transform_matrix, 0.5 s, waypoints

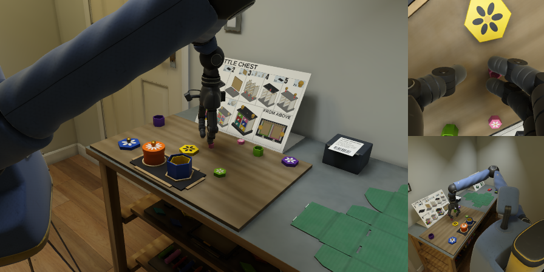R 684 50 79, -1 1 -100, 18 98 1, 25, tips 0 -23 176, 15 24 178, -15 24 177. Base. Camera 300 -876 545, 33 84 -42, 93 -36 2
matrix: -0.984 0.177 -0.012 0.684 0.177 0.984 0.008 0.050 0.013 0.006 -1.000 0.079; gripper: 0.025; thumb: 0.000 -0.023 0.176; index: 0.015 0.024 0.178; middle: -0.015 0.024 0.177
base: 0.000 0.000 0.000

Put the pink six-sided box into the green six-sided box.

matrix: -0.978 0.210 0.005 0.716 0.210 0.978 0.011 0.076 -0.002 0.011 -1.000 0.066; gripper: 0.024; thumb: 0.000 -0.024 0.176; index: 0.015 0.023 0.178; middle: -0.015 0.023 0.178
